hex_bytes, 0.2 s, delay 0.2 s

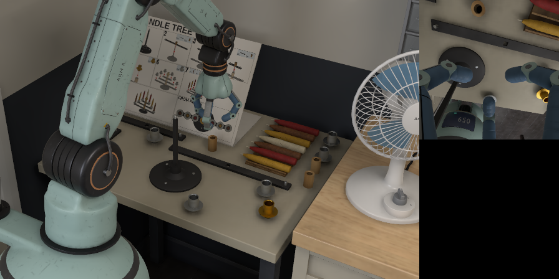R 30 891 1433, 0 100 0, 71 0 -71, 47, tips 0 -32 132, 27 16 132, -27 16 132. Base. Camera 1039, 1 55 83, 100 -2 0

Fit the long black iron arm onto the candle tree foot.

83582D8798158159E0AA9800800800800800800800800800800800800
